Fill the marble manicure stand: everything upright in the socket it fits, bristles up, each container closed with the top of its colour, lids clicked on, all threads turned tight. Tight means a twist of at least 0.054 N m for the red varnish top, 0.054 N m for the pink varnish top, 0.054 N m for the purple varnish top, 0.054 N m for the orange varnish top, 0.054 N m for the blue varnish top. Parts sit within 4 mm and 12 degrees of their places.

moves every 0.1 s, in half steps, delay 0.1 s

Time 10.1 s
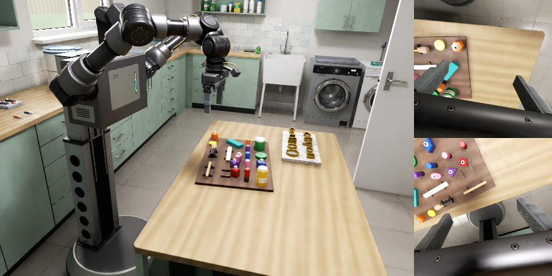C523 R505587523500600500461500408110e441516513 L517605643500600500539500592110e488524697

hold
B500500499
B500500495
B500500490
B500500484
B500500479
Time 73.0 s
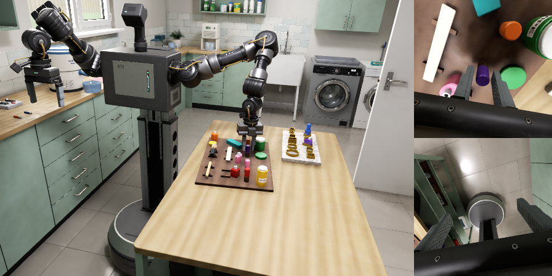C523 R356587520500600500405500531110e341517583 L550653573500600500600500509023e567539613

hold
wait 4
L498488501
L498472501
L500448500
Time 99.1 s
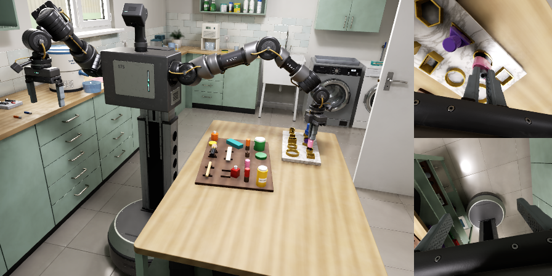C523 R356586520500600500405500531110e341517583 L628643587500600500526500404012e566541600

hold
hold
L500504500
L500510500
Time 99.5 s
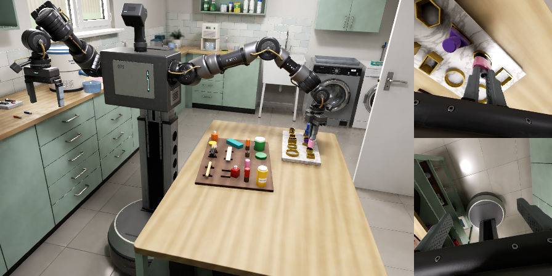C523 R356587520500600500405500531110e341517583 L628642587500600500527500404012e566541600

L498516501
L498520501
L500524500
L500524500
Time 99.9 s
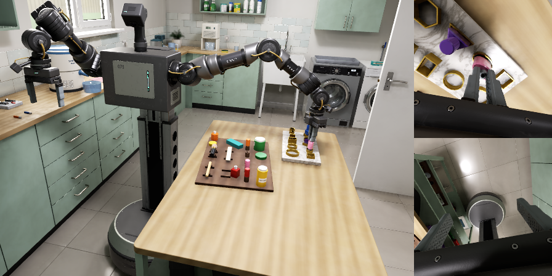C523 R356587520500600500405500531110e341517583 L628645587500600500526500404012e567543600

L500520500
L500512500501500497500
L500504500
L498500501
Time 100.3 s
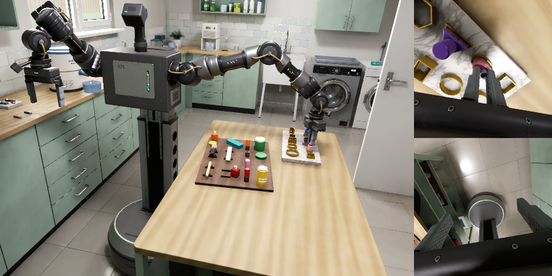C523 R356587520500600500405500531110e341517583 L628650587501600500526500404012e568546600

hold
hold
L500500500501500502513
hold
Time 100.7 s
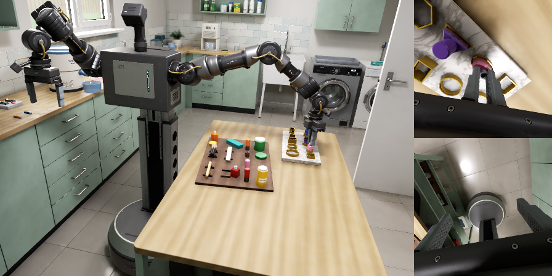C523 R356587520500600500405500531110e341517583 L628650587501600501527500404012e568546600

hold
hold
hold
hold
L498494501
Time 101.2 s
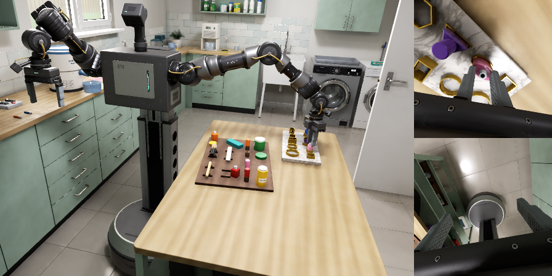C523 R356587520500600500405500531110e341517583 L628650587501600501527501404025e568546600

L497484499
L486474492499494498500
L466468480499486498500
L437474464500476500507
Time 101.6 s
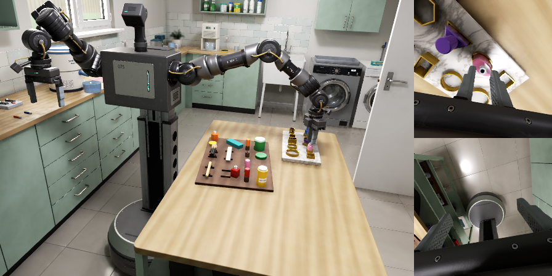C523 R356586520500600500405500531110e341517583 L626647586501600501529500404025e567544600

L413484450498466501500e471442489
L396494439498460501500e474448489
L391498434499458503500
L394500435501460502500
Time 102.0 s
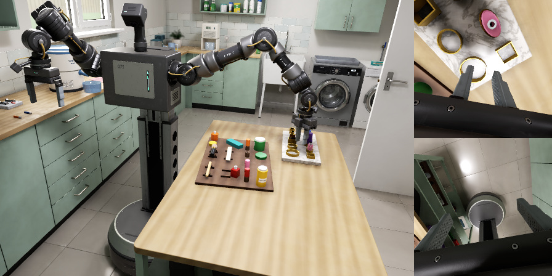C523 R356587520500600500405500531110e341517583 L609644576501600500550500413032e562532598

L392500436501458502500
L392500436500458500500
L391500434498458501500
L391500434498460501500
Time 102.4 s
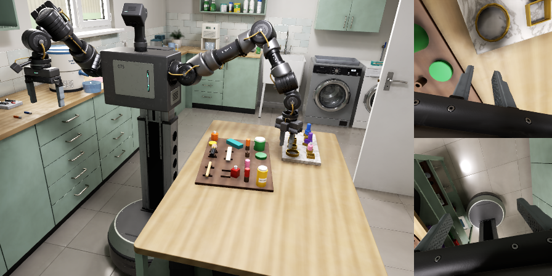C523 R356587520500600500405500531110e341517583 L588644563501600501573500431032e559527597

L392500436499460503500
L393500438499458503500e493504470
L395500437501458502500
L394500435500458500500
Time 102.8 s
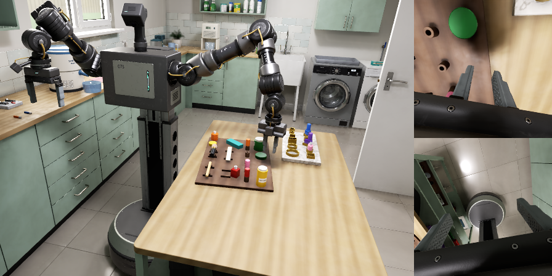C523 R356587520500600500405500531110e341517583 L567644551500600500589500454032e557527593

L395500437500460500500
L407500446498464501500
L432500460499474503500
L459500475499484503500
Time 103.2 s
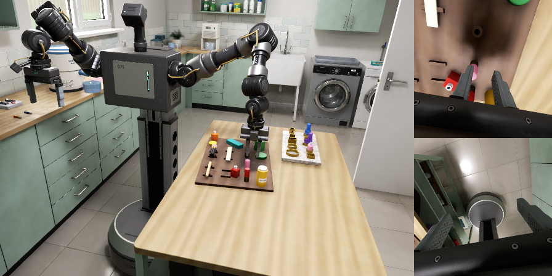C523 R356587520500600500405500531110e341517583 L548644539501600500598499478032e556530584

hold
L495500498500498500500
hold
hold
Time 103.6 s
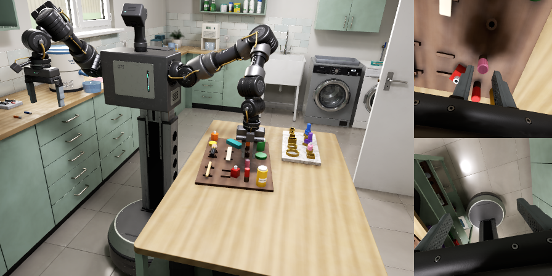C523 R356586520500600500405500531110e341517583 L544644537500600500599500483032e556532581

L500504500
L500512500
L500524500500498500500
L501534502
L500536500
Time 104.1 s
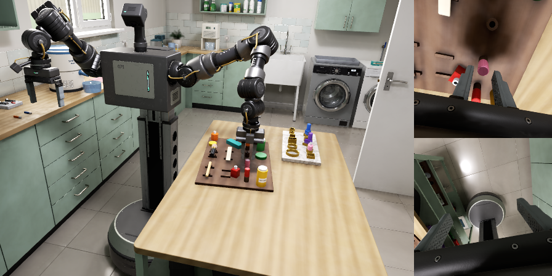C523 R356587520500600500405500531110e341517583 L544646537500600500599500483032e557534581

L500532500
L500522500
L500512500
hold
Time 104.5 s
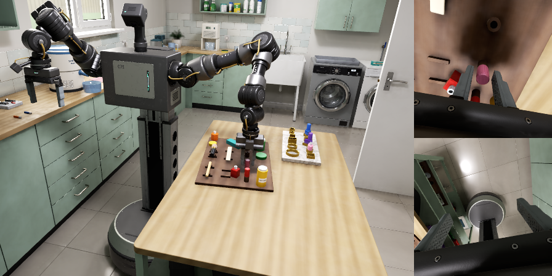C523 R356587520500600500405500531110e341517583 L544653537500600500599500484032e558539579

hold
L500500500500500500468
hold
hold
hold
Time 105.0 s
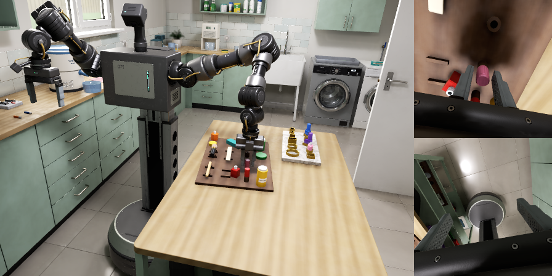C523 R356587520500600500405500531110e341517583 L544653537500600500599500484027e559539578

hold
hold
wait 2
L498488501
L498474501e489474506
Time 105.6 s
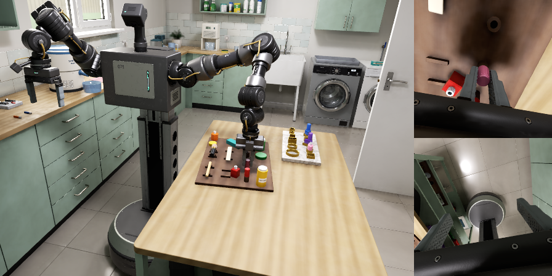C523 R356587520500600500405500531110e341517583 L544653537500600500599500484019e559539578

L501450502e484454516
L507432505500496500500e483444527
L527428517500490500500e487444543
L549438530500484500500e491450555
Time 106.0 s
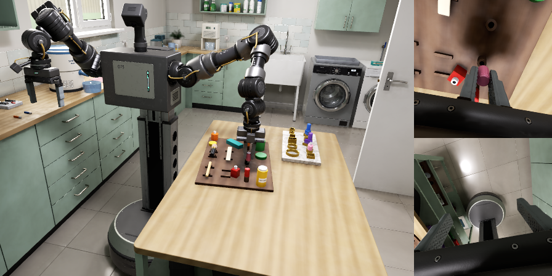C523 R356587520500600500405500531110e341517583 L545643537500600500599500486019e556532581

L575462546500476500500
L593482557500470500500
L605498563500466500500
L608500564500466500500
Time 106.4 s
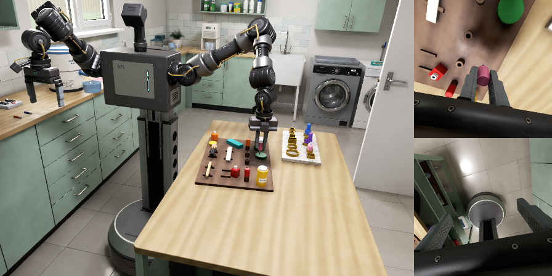C523 R356587520500600500405500531110e341517583 L560636547500600500600500502019e556525593

L606500565502466499500
L606498565502464499500
L606500565502464499500
L606500565499464498500
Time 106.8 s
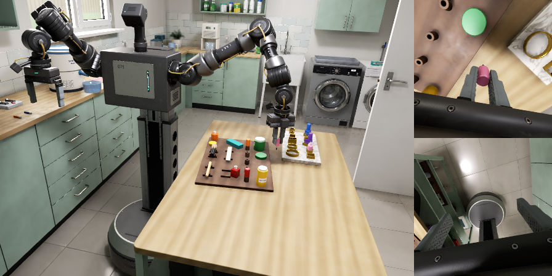C523 R356587520500600500405500531110e341517583 L581636559499600500596501526019e559526603

L606500565499466498500
L607500567502466499500
L606500565502466499500
L605500563502466499500
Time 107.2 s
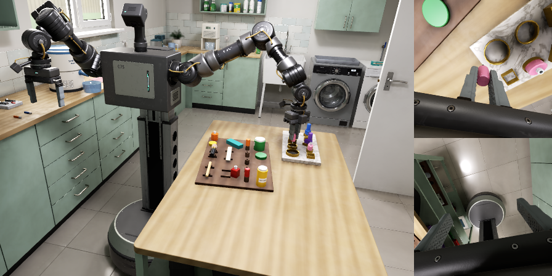C523 R356586520500600500405500531110e341517583 L602636572499600500588501548019e562529609

L604500561499466498500
L599498560499468498500
L579500548499474498500
L555500534502482499500
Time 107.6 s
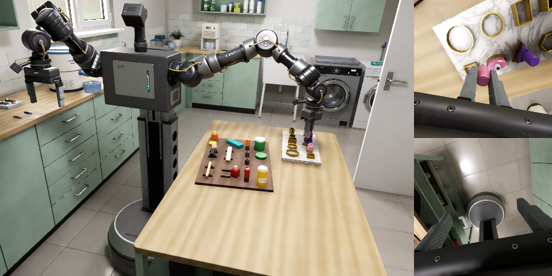C523 R356587520500600500405500531110e341517583 L623636584499600499574501567019e566538610

L527500517502490499500
hold
L500498500
hold
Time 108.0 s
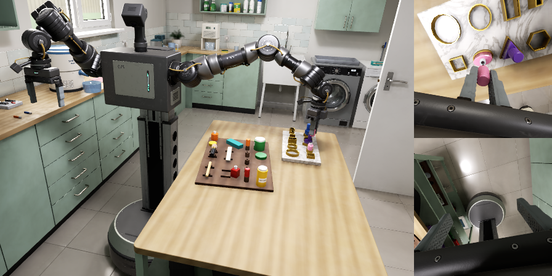C523 R356587520500600500405500531110e341517583 L628636587500600500570500571019e568542608

hold
L500504500
L500508500
L499514498
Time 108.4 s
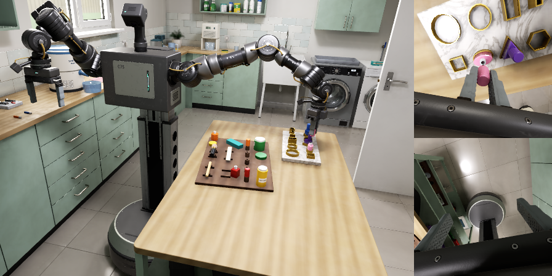C523 R356586520500600500405500531110e341517583 L628636587500600500570500571019e568542608

L497520499
L497526499
L500528500
L501530502
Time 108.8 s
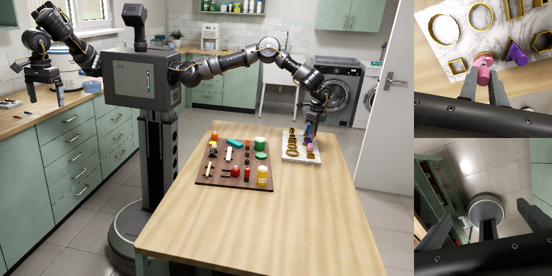C523 R356587520500600500405500531110e341517583 L628641587500600500570500571019e569545608

L500528500
L498522501
L500512500500508500500
L500506500499548498500e496490489
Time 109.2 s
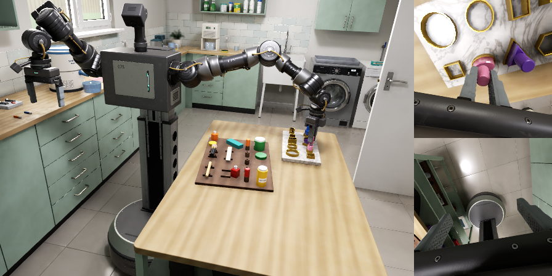C523 R356587520500600500405500531110e341517583 L628646587500600500570500571019e570548608

L500502500499594498500
L498502501500622500500
L500502500500628500500
L500502500500626500500
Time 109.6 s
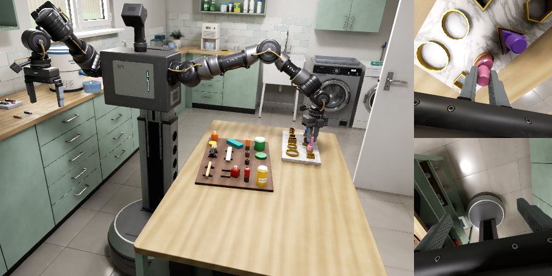C523 R356587520500600500405500531110e341517583 L628646587500600500596500526019e569546605

L498502501500628500500
L498502501502628499500
L500502500500628500500
L500500500500628500500
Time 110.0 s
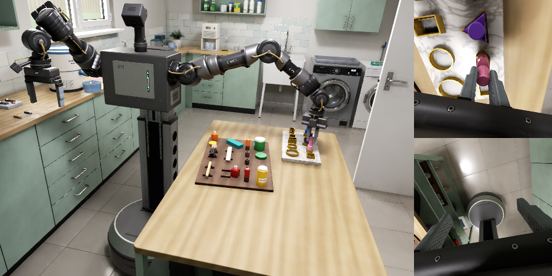C523 R356587520500600500405500531110e341517583 L628647587500600500576500435019e567544600

L500502500500628500500
L500502500500628500500
L500502500500628500500e498514467
L500502500500628500500
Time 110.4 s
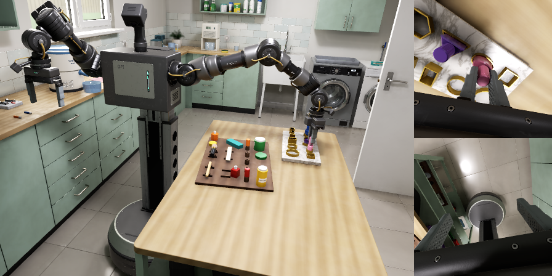C523 R356587520500600500405500531110e341517583 L628647587500600500499500400019e567545595

L500502500500628500500
L500502500500628500500
L500502500500630500500
L500502500500628500500
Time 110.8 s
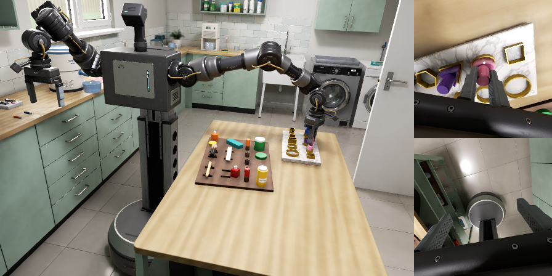C523 R356587520500600500405500531110e341517583 L628647587500600500430500429019e566548589

L499502498500628500500
L499502498500626500500
L499502498500624500500
L499502498499604503500
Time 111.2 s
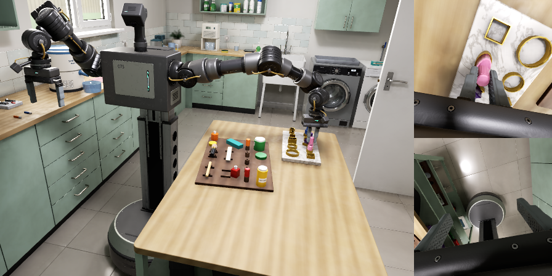C523 R356586520500600500405500531110e341517583 L628647587501600500400501509019e566553585

L499502498499578503500
L499500498500542500500
hold
L499500498500502500500
